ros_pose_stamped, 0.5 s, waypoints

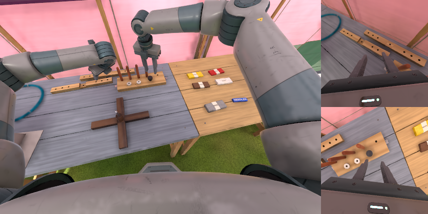R 694 33 144, 15 -7 -99, -40 -92 0, 48. L 687 346 124, 39 52 -76, 80 -60 0, 58. Base. Camera 128 -1 583, 56 -2 -83, -4 -100 0
right_pose: {position: {x: 0.6939, y: 0.0325, z: 0.1437}, orientation: {x: 0.975, y: -0.204, z: 0.083, w: 0.018}}
right_gripper: {position: 0.0477}
left_pose: {position: {x: 0.6873, y: 0.3459, z: 0.1240}, orientation: {x: -0.838, y: -0.421, z: -0.310, w: 0.156}}
left_gripper: {position: 0.0575}
base: {forward: 0.0000, left: 0.0000, turn_left: 0.000}

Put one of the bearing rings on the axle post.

right_pose: {position: {x: 0.6998, y: 0.1424, z: 0.1313}, orientation: {x: 0.962, y: 0.067, z: 0.263, w: -0.018}}
left_pose: {position: {x: 0.7185, y: 0.4552, z: 0.1053}, orientation: {x: -0.658, y: -0.666, z: -0.247, w: 0.248}}
